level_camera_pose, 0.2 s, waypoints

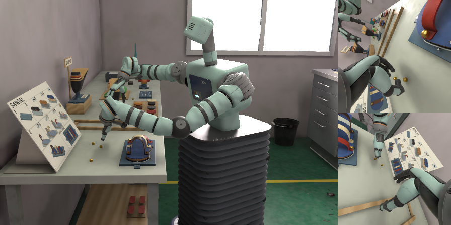R -252 396 1609, 0 100 0, -70 0 -71, 71, tips 13 -3 104, 18 81 105, 3 81 106. L -282 508 1386, -35 94 -1, 4 0 -100, 13, tips 14 -21 90, 14 -58 92, 5 -36 62. Base. Camera 548, 0 27 96, 100 -1 0
R437599652500600500430500429071t500500500i500500500m500500500 L429627597465594499504500400013t500500500i500500500m500500500 B500500500

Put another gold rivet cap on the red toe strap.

L428631597465594499504500400014i500500499
